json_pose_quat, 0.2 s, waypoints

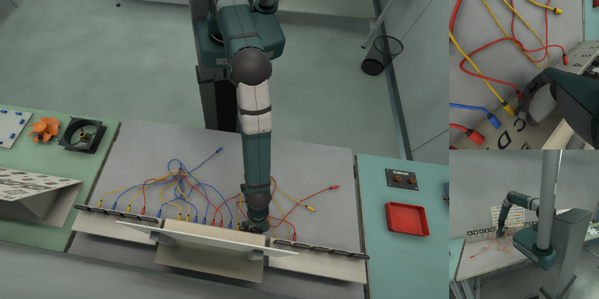R 703 -48 46, 26 -61 -75, 28 79 -54, 1, tips 19 34 107, 19 56 108, 6 45 63. Base. Camera 790 -131 943, -44 6 -90, 17 98 -1
{"arm": {"position": [0.703, -0.048, 0.046], "rotation": [0.171, 0.092, 0.931, -0.309], "gripper": 0.001, "thumb": [0.019, 0.034, 0.107], "index": [0.019, 0.056, 0.108], "middle": [0.006, 0.045, 0.063]}, "base": [0.000, 0.000, 0.000]}

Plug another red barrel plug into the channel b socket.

{"arm": {"position": [0.701, -0.048, 0.047], "rotation": [0.171, 0.091, 0.931, -0.310], "gripper": 0.000, "thumb": [0.019, 0.041, 0.103], "index": [0.020, 0.049, 0.104], "middle": [0.007, 0.044, 0.063]}}
